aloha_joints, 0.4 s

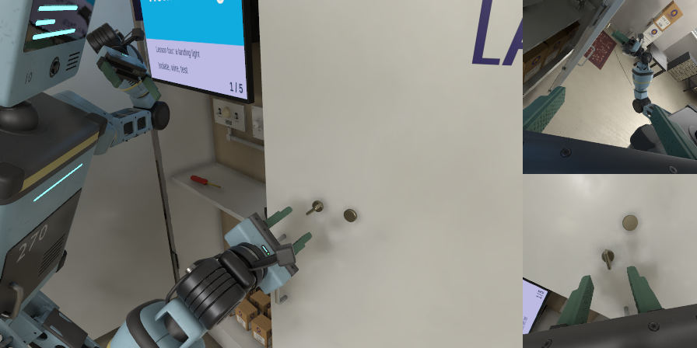R joints 63 14 -13 102 -106 54 11, 624 -77 1069, 53 85 0, 60 -38 -70, 45. L joints 82 73 29 141 130 -91 -118, 245 262 1248, 59 -64 -50, -47 -77 44, 110. Torso joints 398. Camera 630 -667 1425, -9 91 -40, 100 8 -4
[1.438, 1.274, 0.508, 2.463, 2.262, -1.589, -2.063, 1.00, 1.106, 0.251, -0.228, 1.772, -1.843, 0.941, 0.194, 0.40, 0.398]

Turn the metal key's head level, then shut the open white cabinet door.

[1.438, 1.274, 0.508, 2.463, 2.262, -1.589, -2.063, 1.00, 1.115, 0.240, -0.237, 1.759, -1.858, 0.934, 0.204, 0.40, 0.398]
